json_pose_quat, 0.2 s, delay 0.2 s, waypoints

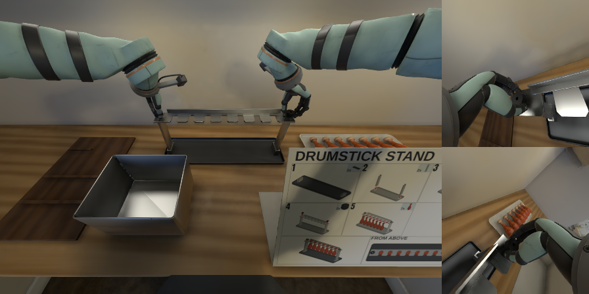R 563 -224 1069, 0 1 -100, 8 -100 -1, 19, tips 12 24 104, 20 56 105, 5 55 105. L 565 202 1070, 0 1 -100, -83 -55 -1, 19, tips 13 -23 104, 20 -56 105, 5 -55 105. Base. Head 0 38. Camera 160 0 1343, 68 0 -73, 0 -100 0
{"right": {"position": [0.563, -0.224, 1.069], "rotation": [0.005, -0.999, -0.039, 0.001], "gripper": 0.019, "thumb": [0.012, 0.024, 0.104], "index": [0.020, 0.056, 0.105], "middle": [0.005, 0.055, 0.105]}, "left": {"position": [0.565, 0.202, 1.070], "rotation": [0.005, -0.882, 0.472, 0.002], "gripper": 0.019, "thumb": [0.013, -0.023, 0.104], "index": [0.020, -0.056, 0.105], "middle": [0.005, -0.055, 0.105]}, "base": [0.000, 0.000, 0.000], "head": [-0.001, 0.663]}

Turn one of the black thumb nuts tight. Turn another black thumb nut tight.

{"right": {"position": [0.563, -0.222, 1.069], "rotation": [0.001, -0.984, 0.179, 0.001], "gripper": 0.017, "thumb": [0.012, 0.023, 0.104], "index": [0.020, 0.058, 0.105], "middle": [0.005, 0.056, 0.105]}, "left": {"position": [0.565, 0.204, 1.070], "rotation": [-0.001, -0.758, 0.652, 0.002], "gripper": 0.007, "thumb": [0.013, -0.022, 0.104], "index": [0.020, -0.057, 0.105], "middle": [0.004, -0.055, 0.105]}}
